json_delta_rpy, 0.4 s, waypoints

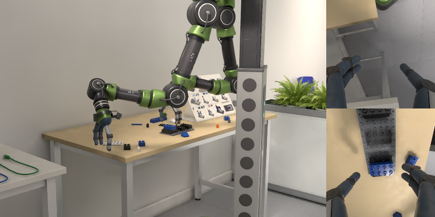R 323 -78 854, -2 2 -100, -92 38 2, 93, tips 0 -55 145, 12 55 146, -12 55 146. L 430 513 861, 1 1 -100, -76 65 0, 88, tips 0 53 145, 12 -52 146, -12 -52 146. Base. Camera -322 2029 1310, 30 -94 -17, -95 -31 0

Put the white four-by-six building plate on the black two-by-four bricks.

{"right": {"position": {"x": 6.3, "y": -83.7, "z": 29.5}, "rotation": {"roll": -0.8, "pitch": -0.9, "yaw": 1.5}, "grip": 0.78, "thumb": {"thumb_x": 0.0, "thumb_y": -2.2, "thumb_z": -0.2}, "index": {"index_x": 0.0, "index_y": 2.1, "index_z": -0.3}, "middle": {"middle_x": 0.0, "middle_y": 2.1, "middle_z": -0.3}}, "left": {"position": {"x": 0.1, "y": -0.1, "z": 0.0}, "grip": 0.70, "thumb": {"thumb_x": 0.0, "thumb_y": 0.3, "thumb_z": -0.5}, "index": {"index_x": 0.0, "index_y": -0.1, "index_z": -0.1}, "middle": {"middle_x": 0.0, "middle_y": -0.1, "middle_z": -0.1}}, "base": {"forward": 0.1, "left": 0.0, "turn_left": 0.0}}
